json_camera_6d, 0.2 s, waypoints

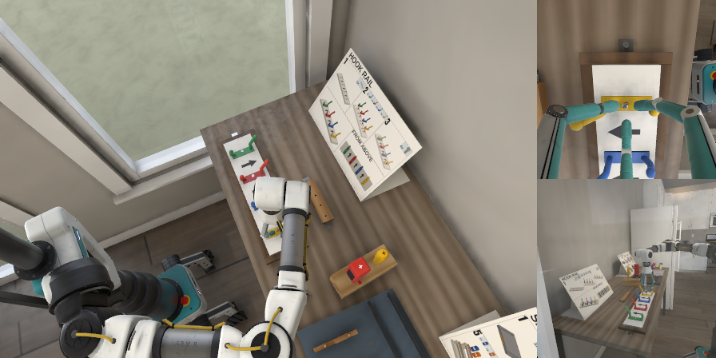R 27 156 1156, 8 42 90, -99 -9 13, 24, tips 0 -18 200, 16 10 200, -16 9 199. Base. Camera 1176, -9 -42 -90
{"arm": {"position": [0.027, 0.156, 1.156], "rotation": [-0.134, 0.903, -0.408, -0.987, -0.087, 0.132], "gripper": 0.024, "thumb": [0.000, -0.018, 0.200], "index": [0.016, 0.010, 0.200], "middle": [-0.016, 0.009, 0.199]}, "base": [0.000, 0.000, 0.000]}

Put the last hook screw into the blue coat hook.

{"arm": {"position": [0.030, 0.164, 1.175], "rotation": [-0.134, 0.904, -0.407, -0.987, -0.087, 0.133], "gripper": 0.025, "thumb": [0.000, -0.019, 0.199], "index": [0.015, 0.010, 0.200], "middle": [-0.016, 0.009, 0.200]}, "base": [-0.001, 0.000, 0.000]}
